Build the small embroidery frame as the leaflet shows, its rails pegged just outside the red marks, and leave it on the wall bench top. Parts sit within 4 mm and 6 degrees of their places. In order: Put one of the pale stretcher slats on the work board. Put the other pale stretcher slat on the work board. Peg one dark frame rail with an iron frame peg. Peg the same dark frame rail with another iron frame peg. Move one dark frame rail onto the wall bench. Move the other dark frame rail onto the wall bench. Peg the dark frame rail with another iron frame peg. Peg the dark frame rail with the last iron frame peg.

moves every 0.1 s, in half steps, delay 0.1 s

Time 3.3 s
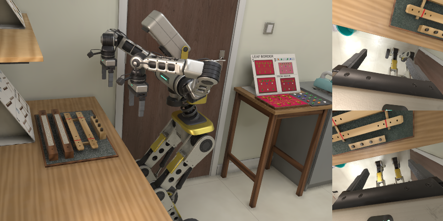C523 R437643660500600500459500591110e435600732 L480646585500600500460500592110e550592568

hold
B500500502
B500500508
B500500515
B500500523
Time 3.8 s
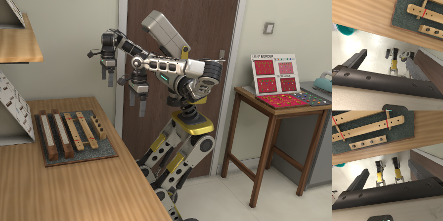C523 R438643657500600500456500590110e434600729 L483646583500600500457500590110e553592569

B500500531
L502500499 B500500538
R501500497 B500500544
B500500551
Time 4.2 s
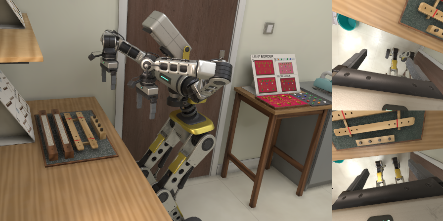C523 R442643645500600500446500584110e430600718 L496646578500600500446500584110e566592571

B500500557
B500500562
B500500567
L502500499 B500500571
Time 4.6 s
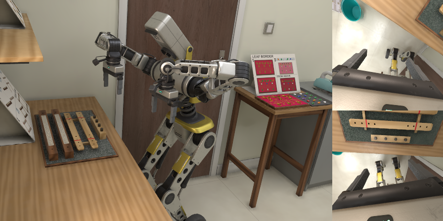C523 R452643628500600500430500572110e426600697 L518646572500600500431500572110e587592579

B500500575
B500500578
B500500580
B500500581
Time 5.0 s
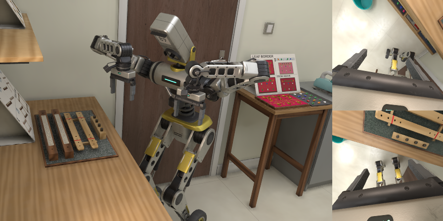C523 R468643610500600500415500553110e426600671 L546646571500600500416500554110e611592594

B500500583
B500500583
B500500582
B500500580
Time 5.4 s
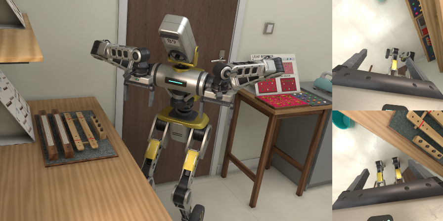C523 R489643595500600500405500530110e433600644 L574646577500600500405500531110e631592616

B500500579
B500500576
B500500572
B500500568
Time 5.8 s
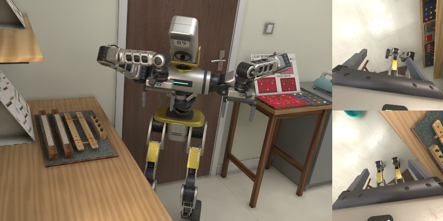C523 R511643587500600500400500508110e445600622 L598646589500600500400500508110e644592640

B500500564
B500500558
B500500552
B500500546
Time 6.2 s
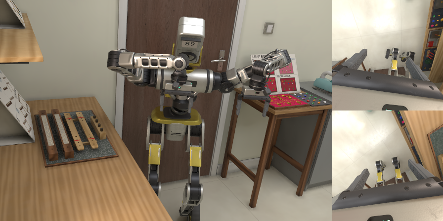C523 R526643585500600500400500492110e458600607 L612646600500600500400500493110e651592661

L497500499 B500500540
B500500533
B500500525
R498500501 B500500518
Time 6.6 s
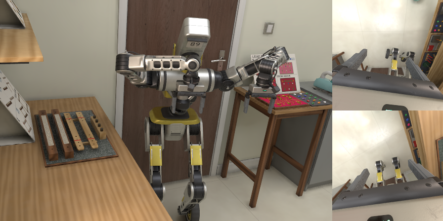C523 R537643585500600500402500482110e467600599 L620646608500600500402500482110e652592673

L499500498 B500500510
B503500503
B513500500
B527500500
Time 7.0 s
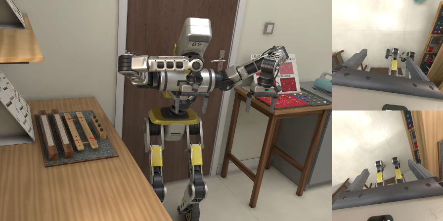C523 R539643582500600500402500480110e469600596 L622646607500600499402500481110e653592673

B542500501
R500502496 B552500501
B555500500
B551500500
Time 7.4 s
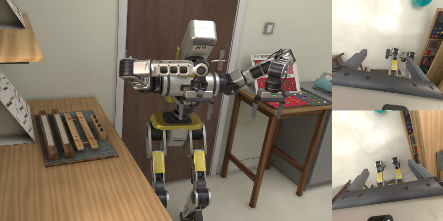C523 R544643559500600500402500480110e473600575 L626646584500600500402500481110e657592652

B541500500
B528500500
B512500500
B501500497
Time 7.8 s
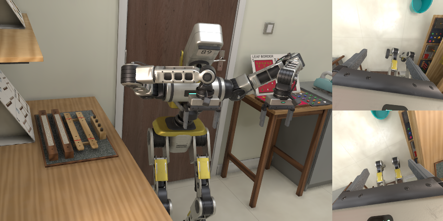C523 R546644548500600500402500480110e475600562 L629646574500600500402500481110e660592639

B498500491
B499500484
B500500477
B500500471
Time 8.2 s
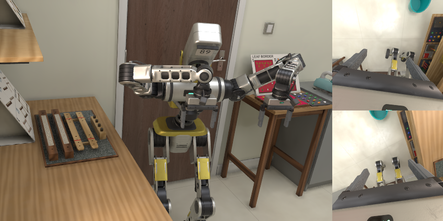C523 R541643550500600500401500485110e472600566 L625646571500600500401500485110e659592635

R498500501 B500500464
L499500498 B501500458
B501500452
B500500446
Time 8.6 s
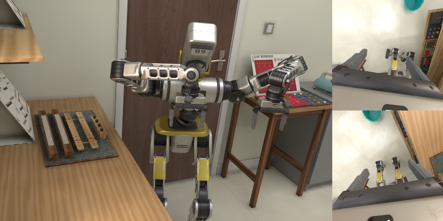C523 R528643550500600500400500497110e461600575 L614646561500600500400500497110e656592620

R498500501 B500500441
L498498501 B500500436
B500500432
B500500428
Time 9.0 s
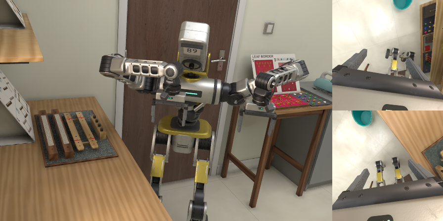C523 R509644555500600500401500516110e448600593 L595646549500600500401500517110e648592598

B500500425
B500500422
B500500420
B500500418
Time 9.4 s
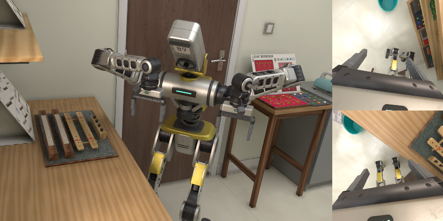C523 R488643566500600500408500539110e437600616 L570646539500600500408500539110e633592575

B500500417
B500500417
B500500417
B500500417
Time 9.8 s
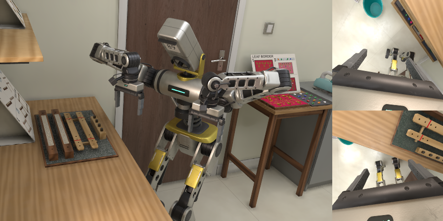C523 R468643582500600500421500561110e432600644 L541646536500600500421500561110e611592555

B500500418
B500500420
B500500423
B500500426
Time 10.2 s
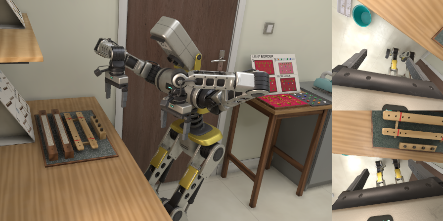C523 R452643605500600500440500580110e434600671 L510646540500600500441500580110e585592541

B500500429
B500500433
B500500437
B500500442
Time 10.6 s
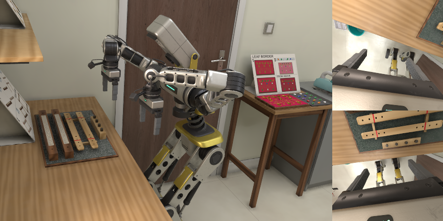C523 R445643624500600500458500591110e440600693 L488646549500600500458500591110e562592534

B500500447
B500500453
B500500459
B500500466
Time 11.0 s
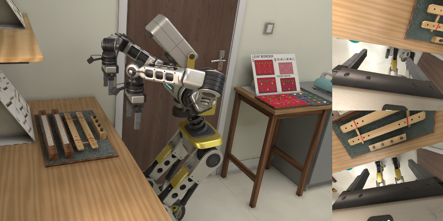C523 R442643638500600500471500596110e448600707 L475646557500600500471500596110e544592533

B500500472
R499500498 L502500499 B500500478
B500500485
R501500497 B500500493
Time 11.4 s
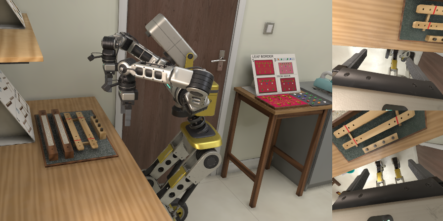C523 R441643643500600500476500597110e452600714 L470646561500600500476500597110e536592533

hold
hold
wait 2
R502500499
R505502493496500497500
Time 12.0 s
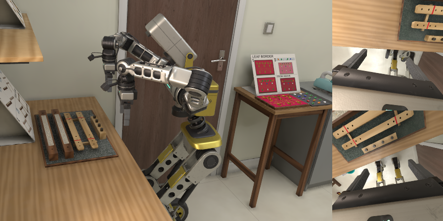C523 R441643643500600500476500597110e452600714 L470646561500600500477500597110e536592533

R511504481489502492500
R517506467483506484500e497504499
R524506453478508477500e498502496
R531502440471512472500e496508495
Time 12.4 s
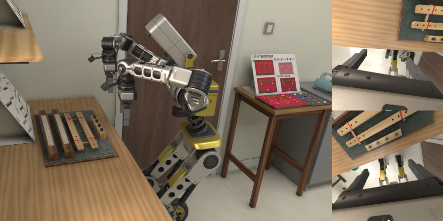C523 R444644638508599491480511597110e451601713 L470646562500600500477500597110e536592533

R536494429465516466500e492514497
R536484418461520461500e491516495
R531472409457526457500e491518495
R522460404453534449500e492518497
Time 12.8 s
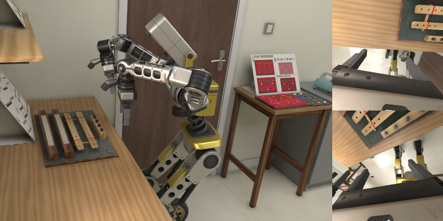C523 R453641619533585458503543590110e450604712 L470646561500600500477500597110e536592533

R508446403453542445500e490522498
R487434404453548441500e489524496
R463426411456552437500e490522494
R436428420459558435500e491524495
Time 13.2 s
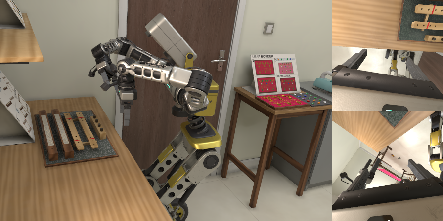C523 R451628598541547422554557562110e448608710 L470646561500600500477500597110e536592533

R412434434461562434500e490528498
R389448450465564433500e489530496
R371466468471566432500e491526495
R363486484476566434500e493522495
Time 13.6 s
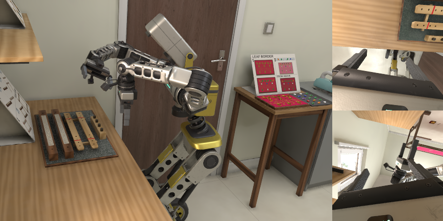C523 R432617587517513402592534520110e446613709 L470646562500600500477500597110e536592533

R363508502483564437500e493522495
R367526516486560440500e494524496
R379542526489556445500
R396554533493552450500
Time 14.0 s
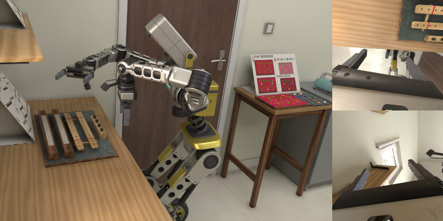C523 R400621589470503405594483469110e444618708 L470646561500600500477500597110e536592533

R415556535496546455500e496514495
R432552533499538462500e496514497
R448548530501530470500e497514499
R465538524500522478500e498506496
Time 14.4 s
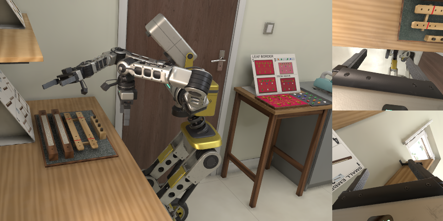C523 R386631595448513416575460447110e444621708 L470646561500600500477500597110e536592533

R479524517500514487500e499504498
R490512507501508493500
hold
hold
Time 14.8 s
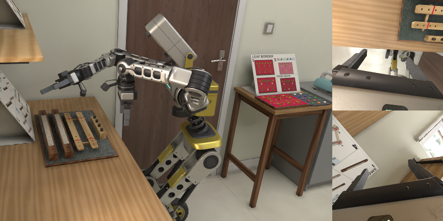C523 R381636598441519421565453440110e444622707 L470646561500600500477500597110e536592533

hold
R499500503
R489504510500506496500
R469512524497518486500
R451520542498530477500
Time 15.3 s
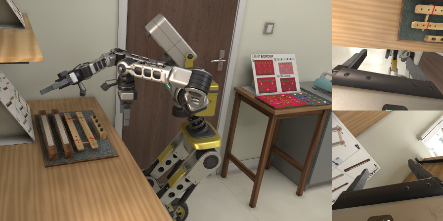C523 R378637601437521425559450437110e444621707 L470646561500600500477500597110e536592533

R440534560497542466500e500502500
R437546580497550457500e498506501
R443560597499556447500
R457570608500562440500
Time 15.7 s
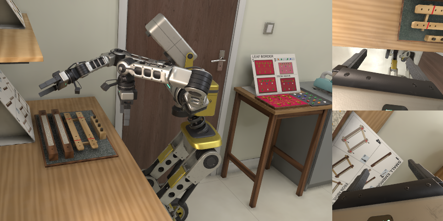C523 R365647618425542450515436424110e444622707 L470646562500600500477500597110e536592533

R481578612500564436500
R507582610502564432500e503494496
R535578603503560429500e499496494
R558564587502554428500e500498496
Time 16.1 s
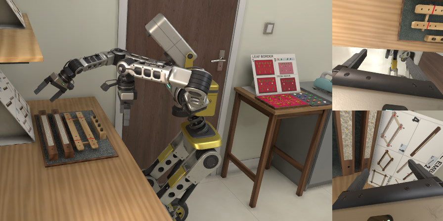C523 R368666644445582487442451435110e444621707 L470646561500600500477500597110e536592533

R574550573502546430500e499498498
R578532555502538437500e501496497
R576518541503530443500e502496495
R568506529501522453500e500494496
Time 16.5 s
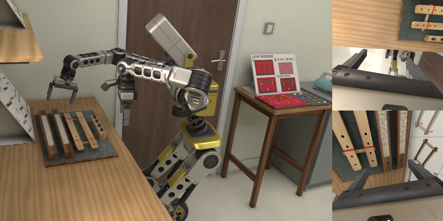C523 R382672654481598497413482453110e444621707 L470646561500600500477500597110e536592533

R552500519500514464500
R535498512501508475500
R518500505502504486500
hold
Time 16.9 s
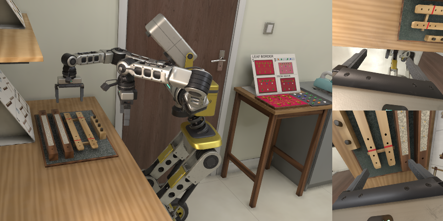C523 R391672657501600498408501460110e444621707 L470646561500600500477500597110e536592533

hold
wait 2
L501500497500498500500
L501498488504492503500
L502494477505482506500
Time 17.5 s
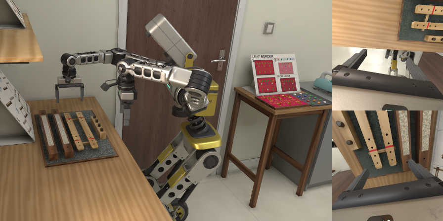C523 R391672657501600498408501460110e444621706 L470646561499600501474499597110e537593532

L503492465508474507500e531512490
L504492454511466508500e539518488
L507494445516458510500e547530482
L509498440521452512500e551544477
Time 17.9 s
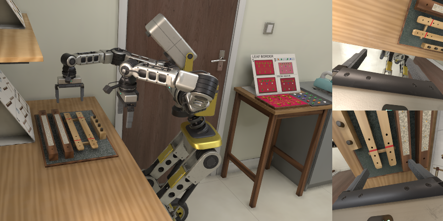C523 R391672657501600498408500460110e444621706 L471644553493599507455491589110e545598529

L510504437526450512500e551552477
L508512438529448510500e547564477
L506522444536448509500e540574478
L500532453539450508500e532580480
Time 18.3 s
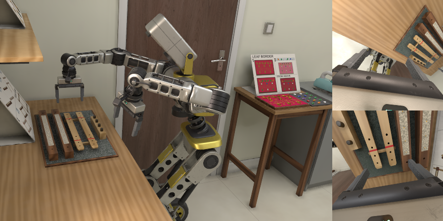C523 R391672657501600498408500460110e444621706 L472646539478595522427469561110e556612524

L492538466542452504500e515586481
L481544480543458501500e504588485
L471548496543464497500e488588490
L463548511544470494500e475584490
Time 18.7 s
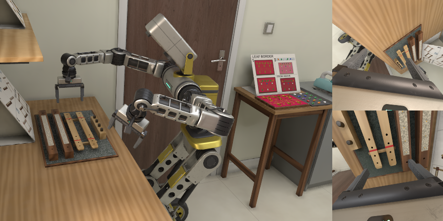C523 R391672657501600499408500460110e444621706 L470654533465583542414453520110e557631520

L454546525540476491500e464576495
L446538535536484491500e453566499
L444532545533490490500e445558502
R500498500 L447526551528492489500e444546505
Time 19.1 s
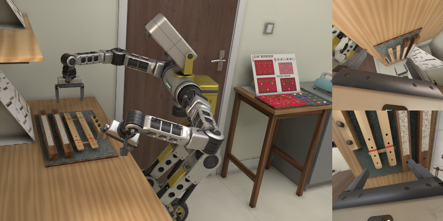C523 R391672657501600499408500460110e444621706 L459664539462570560410458492110e547646520

L449518551522494489500e447532506
L457512548518498491500e452522506
L465508542513500491500e459518507
L474504533508500494500e468514507
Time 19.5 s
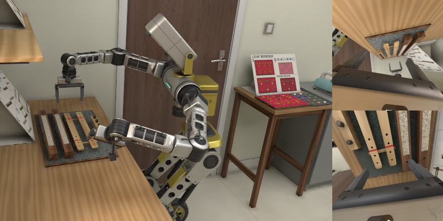C523 R391672657501600499408500460110e444621706 L448668551466562570407468483110e536652521

L483502524505500496500e478506504
L492500511
L497500504
hold
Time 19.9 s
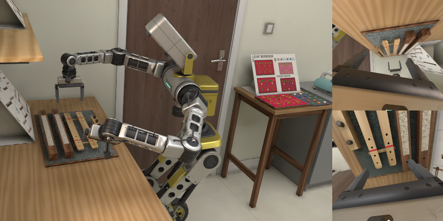C523 R391672657501600499408500460110e444621706 L446668554467562572406471482110e533653522

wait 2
L500500500
L496502506502500499500
L487504520505502496500
L476508536507502492500e466506508
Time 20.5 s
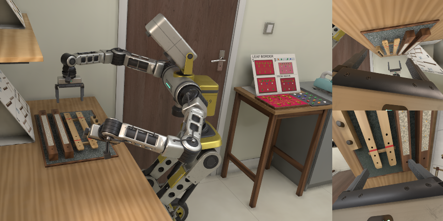C523 R391672657501600499408500460110e444621706 L444668556468561573406472483110e531654523

L466510554507502488500e452506512
L460508573506504484500e439502516
L454508592505506482500e425500523
L452506606501506479500e415492531
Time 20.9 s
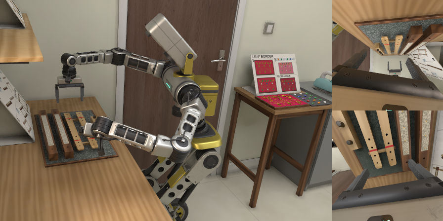C523 R391672657501600499408500460110e444621706 L436670572478561576403484485110e518655526

L455504618494508478500e408480539
L458500623487508478500e405466547
L463500625481508478500e405456555
L471500619473504482500e411440559
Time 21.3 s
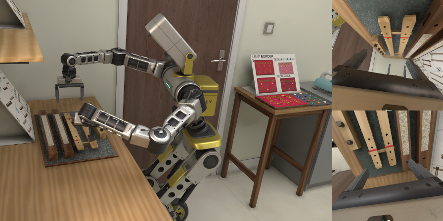C523 R391672657501600499408500460110e444621706 L427671595492568573400498491110e497648537

L477500607466502485500e421430565
L480500592462498490500e431424569
L483502575460496495500e444422572
L484502554460492500500e459426567
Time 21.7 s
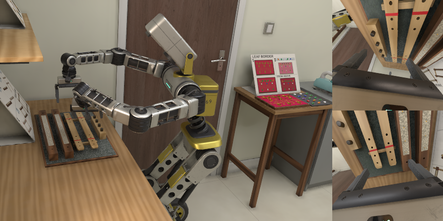C523 R391672657501600499408500460110e444621706 L422671619500587549401506490110e481632552

L484498539462490503500e471430563
L484496526468490507500e480440554
L486498516472492507500e489452546
L488496508478494506500e492464537
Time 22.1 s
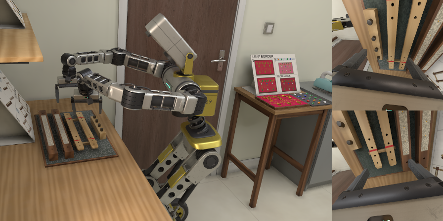C523 R391672657501600499408500460110e444621706 L419671625495597525402499482110e476619564

L493496504487496504500e497478521
L496498502495498503500e500488509
Le501496502
hold
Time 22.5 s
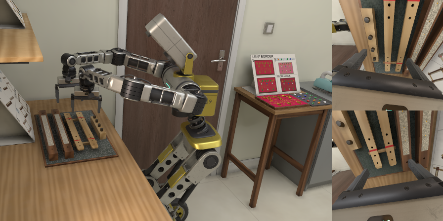C523 R391672657501600499408500460110e444621706 L418670626492598519402496480110e476615567

L502500499500500500500
R500500500500500500460 L502500499500500500460
R500500500500500500460 L500502500500496500460
R500500500500500500460 L500504500500492500460
